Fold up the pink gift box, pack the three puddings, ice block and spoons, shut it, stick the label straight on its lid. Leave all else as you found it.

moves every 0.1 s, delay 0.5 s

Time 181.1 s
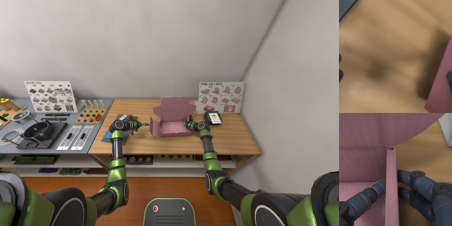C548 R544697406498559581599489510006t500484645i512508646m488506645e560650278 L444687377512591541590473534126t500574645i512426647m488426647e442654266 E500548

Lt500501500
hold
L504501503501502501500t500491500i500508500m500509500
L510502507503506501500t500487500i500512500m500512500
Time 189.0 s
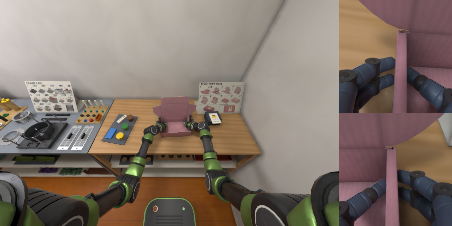C548 R544698407498559581599490510006t500484645i512508647m488506645e560650279 L482698402491560579600505507006t500516644i512492645m488493645e454652273 E500548

R498510496t500510496i500491496m500493497 L503509498t500491497i500507497m500507497
R499500497t500513495i500489495m500491496 L501499498t500489495i500509496m500509496
R491493493 L491492495
R479487488509500501500 L479487491508501502500t500488495
R465486482508501500500i500489495m500491496 L465487486t500488496
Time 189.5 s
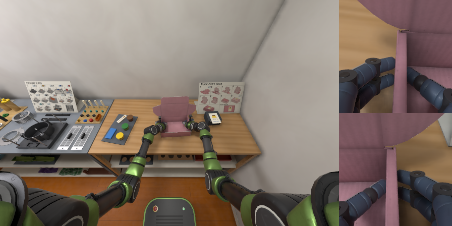C548 R543698407498559581599489510006t500484645i512508647m488506645e559650280 L482698402490561579600506507006t500516644i512492646m488493645e454652274 E500548

R455490478 L456491483506501501500
R450494478504502500500 L450496482504501501500t500492498i500506498m500505498
R448498479 L449499483502502501500t500493498i500505498
R450501480501502500500 L451501484501502501500m500505498
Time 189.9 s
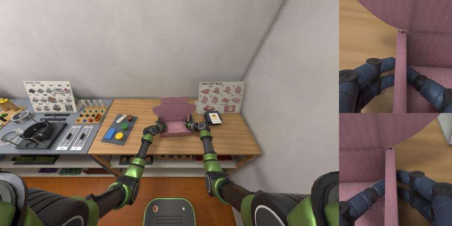C548 R542696404498558581599492509005t500485644i512507646m488505645e559651275 L480697398490560579600507507005t500516644i512493645m488495645e453652269 E500548

R452502480501502500500 L453502485
R460506483 L460507487500501500500
R469510487 L470511490500501500500t500492497i500507497m500506497
R481510492 L482511494t500493497
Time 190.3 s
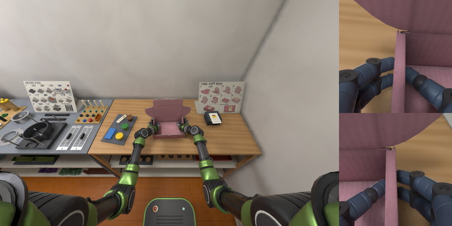C548 R528693398499554584599491506005t500485644i512507646m488505645e556654267 L466694394491555583600508506005t500516644i512493645m488494645e449655262 E500548

R491508495 Lt500492497
L497507499t500490496i500508496m500507497
Lt500488495i500509496m500508496
R498505498
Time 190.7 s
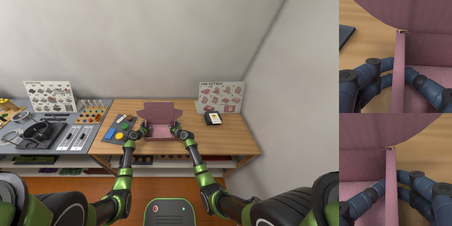C548 R513694392501553585600491504004t500485644i512507646m488505645e553655262 L451695389493555583600508504005t500516644i512493646m488494646e446656256 E500548

hold
R499503498505500500500t500507497i500493497m500494498 L500503499505500501500t500493498i500505498m500505498
R500501498507500502500t500501500i500499500m500499500 L501501499507500502500t500499500i500501500m500501500
R502499498508501502500t500499500i500501500m500501500 L502499499508500502500t500501500i500499500m500499500
